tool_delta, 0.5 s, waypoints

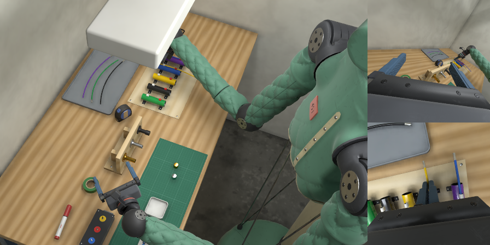R 11 1550 1467, -30 95 11, 34 0 94, 4. L -124 1344 744, -44 11 89, 88 -15 45, 110. Base. Camera 1597, 7 81 58, 100 -9 0

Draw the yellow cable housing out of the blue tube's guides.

R547499515500500500496 L500500500500500500500 B500500500
